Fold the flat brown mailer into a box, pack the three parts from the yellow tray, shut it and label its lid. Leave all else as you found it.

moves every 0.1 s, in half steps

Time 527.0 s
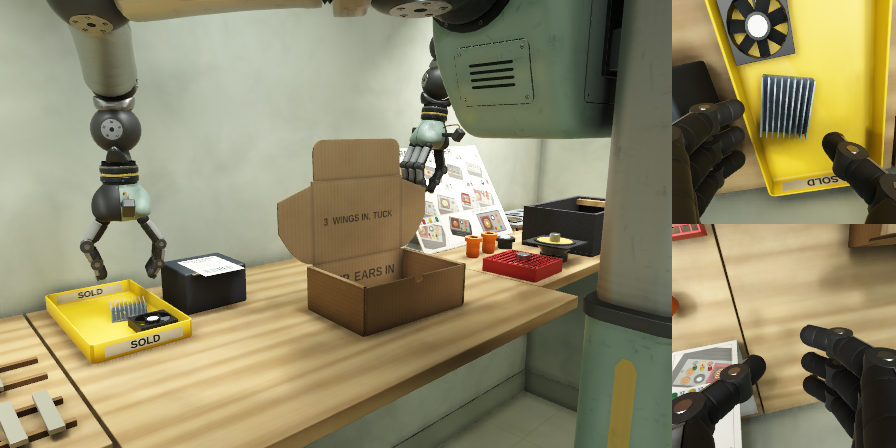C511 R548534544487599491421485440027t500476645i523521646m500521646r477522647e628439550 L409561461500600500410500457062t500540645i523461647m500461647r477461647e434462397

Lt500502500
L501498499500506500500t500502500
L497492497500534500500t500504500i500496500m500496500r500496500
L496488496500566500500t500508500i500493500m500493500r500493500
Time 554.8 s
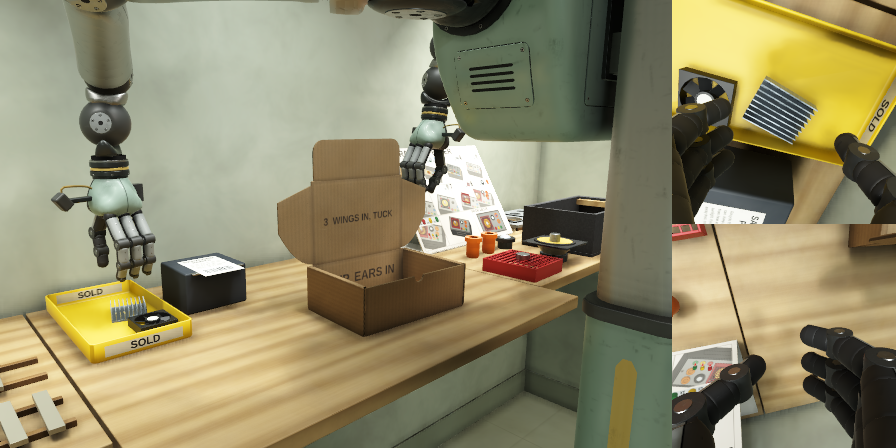C511 R548534544487599491421485440027t500476645i523521646m500521646r477522647e628439550 L406558460501600500420500560081t500550645i523452647m500452647r477452647e434456398

L490514495501580501500
L495508494500550500500
L500500497
hold
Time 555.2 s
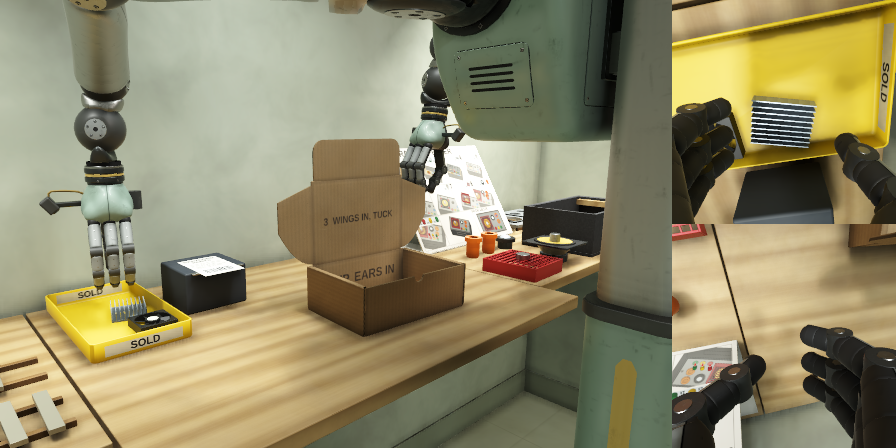C511 R548534544487599491421485440027t500476645i523521646m500521646r477522647e628439550 L404561459500600500455500589081t500550645i523452647m500452647r477452647e434456398

hold
L506492500500466500500t500495500i500503500m500503500r500503500
L508488500500432500500t500494500i500505500m500505500r500505500
L510488502500418500500e500504503
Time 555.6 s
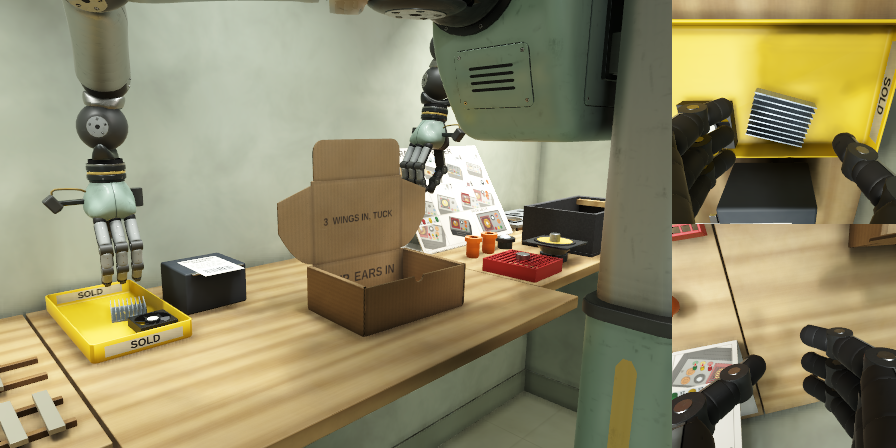C511 R548534544487599491421485440027t500476645i523521646m500521646r477522647e628439550 L405560459500600500434500575076t500547645i523454647m500454647r477454647e434457397

L510490502500418500500i500505500m500505500r500505500e498506504
L510490502501418499500i500504500m500504500r500504500e500508500
L508496500501418499500
L510500502500418500500t500501500i500500499m500500499r500500499
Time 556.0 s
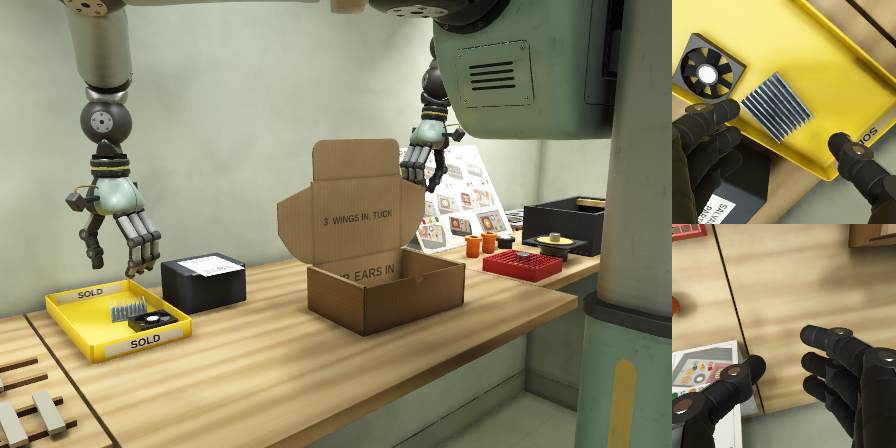C511 R548534544487599491421485440027t500476645i523521646m500521646r477522647e628439550 L406558460500600500403500523068t500545645i523458647m500459647r477459647e434458396

L513504502500418500500t500495500i500503500m500503500r500503500
L514508503500418500500t500499500i500501500m500501500r500501500
L513514502500422500500t500497499i500502500m500502500r500502500
L508510503500450500500t500499500i500499500m500499500r500499500
